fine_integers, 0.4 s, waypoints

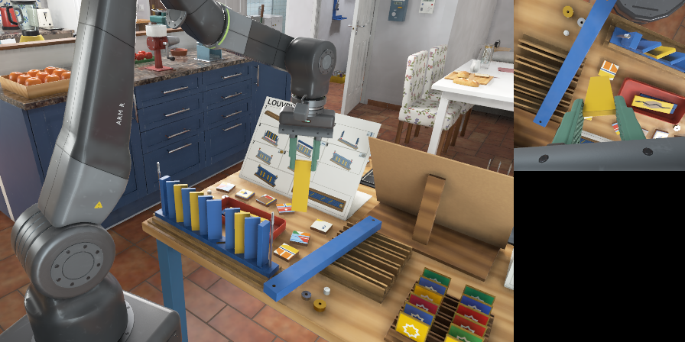R 482 -247 1072, 0 0 -100, -22 98 0, 35. Base. Camera -245 -451 1429, 82 35 -45, 41 -91 3
48189,-24714,107244,3500,-31191,64,3501,0,0,0

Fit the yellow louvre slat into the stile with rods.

44278,-10633,109443,7709,-30427,-74,2912,-5,-2,-3
